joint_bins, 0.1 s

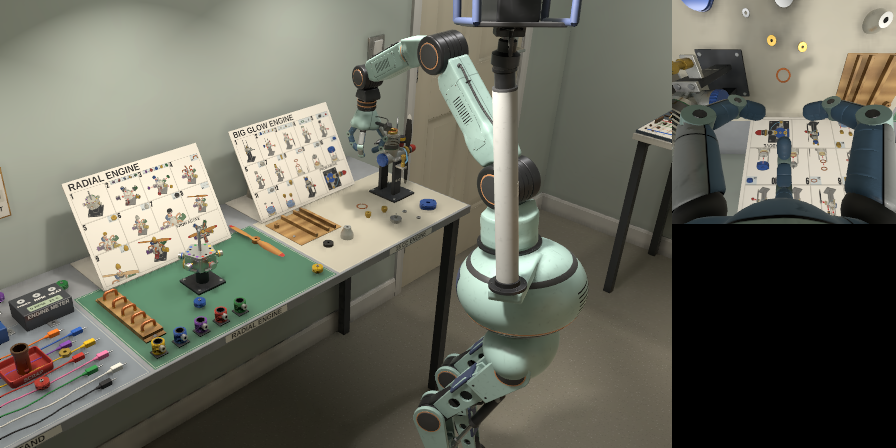R joints 28 30 84 5 59 -72, 486 -258 991, 1 0 -100, 74 67 0, 46, tips 0 -31 133, 27 16 133, -27 16 133. Torso joints 268. Base. Camera -357 1651 1871, 39 -79 -48, -89 -45 2

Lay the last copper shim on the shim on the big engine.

127 134 131 128 118 128 81 128 128 128 128 128 128 128 128 128 128 128 128 128
